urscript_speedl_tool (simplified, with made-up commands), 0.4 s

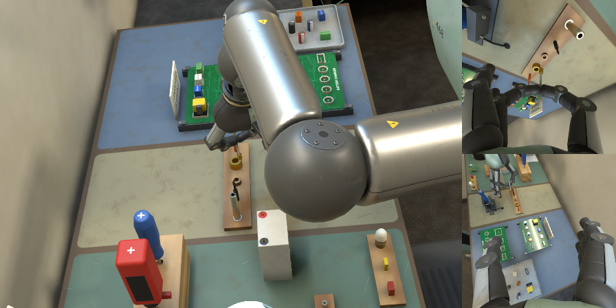R -110 552 1115, -31 67 -68, -95 -17 26, 126, tips 0 -75 145, 23 74 147, 0 74 147, -23 74 147. L -87 751 754, -15 95 27, -88 0 -48, 0, tips 0 11 129, 23 -78 145, 0 -5 131, -23 -78 145. Camera 1692, -9 72 69, 99 13 0

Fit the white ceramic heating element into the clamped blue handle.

right: speedl(in_tool([0.000, 0.000, 0.000, 0.00, 0.00, 0.00]), a=5)
right: rq_move(0)
right: set_thumb([0.000, 0.000, 0.000])
right: set_index([0.000, 0.000, 0.000])
right: set_middle([0.000, 0.000, 0.000])
right: set_ring([0.000, 0.000, 0.000])
left: speedl(in_tool([0.032, -0.133, -0.123, 0.20, 0.01, 0.69]), a=5)
left: rq_move(255)
left: set_thumb([0.000, 0.000, 0.000])
left: set_index([0.000, 0.000, 0.000])
left: set_middle([0.000, 0.000, 0.000])
left: set_ring([0.000, 0.000, 0.000])
